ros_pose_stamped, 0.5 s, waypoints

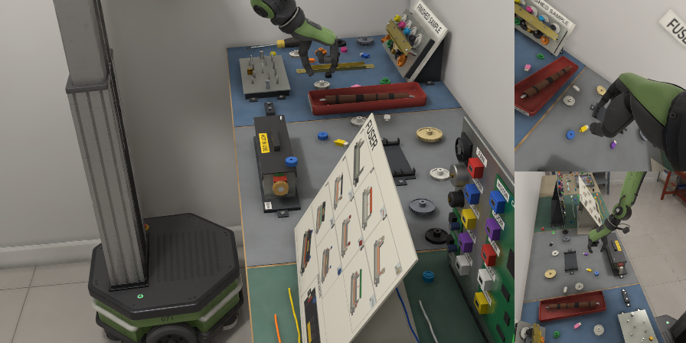R 477 -365 192, 6 1 -100, 100 -4 6, 22, tips 15 21 124, 15 72 125, 6 43 74, -10 40 66. Base. Camera 176 -1815 843, 8 84 -53, 99 -13 -6
pose: {position: {x: 0.4772, y: -0.3647, z: 0.1920}, orientation: {x: 0.721, y: 0.692, z: 0.028, w: 0.017}}
gripper: {position: 0.0215}
thumb: {thumb_x: 0.0151, thumb_y: 0.0211, thumb_z: 0.1239}
index: {index_x: 0.0154, index_y: 0.0720, index_z: 0.1251}
middle: {middle_x: 0.0063, middle_y: 0.0434, middle_z: 0.0742}
ring: {ring_x: -0.0100, ring_y: 0.0402, ring_z: 0.0663}
base: {forward: 0.0000, left: 0.0000, turn_left: 0.000}

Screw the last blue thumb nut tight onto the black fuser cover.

pose: {position: {x: 0.4770, y: -0.3641, z: 0.0745}, orientation: {x: 0.721, y: 0.692, z: 0.029, w: 0.018}}
gripper: {position: 0.0222}
thumb: {thumb_x: 0.0152, thumb_y: 0.0210, thumb_z: 0.1239}
middle: {middle_x: 0.0063, middle_y: 0.0435, middle_z: 0.0738}
ring: {ring_x: -0.0100, ring_y: 0.0402, ring_z: 0.0664}
